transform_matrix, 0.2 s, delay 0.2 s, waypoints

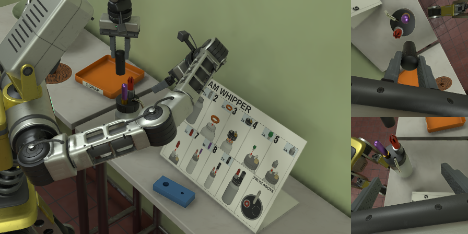R 459 39 278, -43 54 -72, 78 63 0, 110. L 341 140 322, 0 0 -100, -91 41 0, 28. Base. Camera -15 -1306 1262, 28 74 -62, 95 -31 5
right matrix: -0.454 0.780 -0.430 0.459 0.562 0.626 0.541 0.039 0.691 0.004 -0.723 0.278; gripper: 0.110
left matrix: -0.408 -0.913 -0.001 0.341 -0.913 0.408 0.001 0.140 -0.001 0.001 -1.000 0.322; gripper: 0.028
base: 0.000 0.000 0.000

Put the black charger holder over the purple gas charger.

right matrix: -0.250 0.911 -0.327 0.425 0.545 0.411 0.730 0.038 0.800 0.005 -0.600 0.237
left matrix: -0.173 -0.985 -0.002 0.341 -0.985 0.173 0.002 0.087 -0.002 0.002 -1.000 0.338; gripper: 0.021
base: 0.001 0.000 -0.001
